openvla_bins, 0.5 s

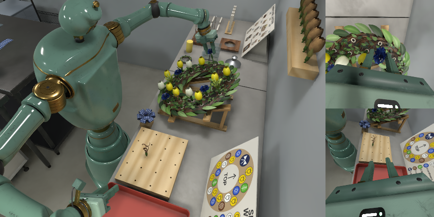R -175 267 726, 41 -16 90, 89 -12 -43, 34. L 276 -327 1260, 38 73 58, 75 13 -65, 33. Base. Camera 971, -1 -67 -75

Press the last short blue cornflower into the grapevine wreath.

128 128 128 128 128 128 78 132 131 133 123 132 127 73 128 128 128
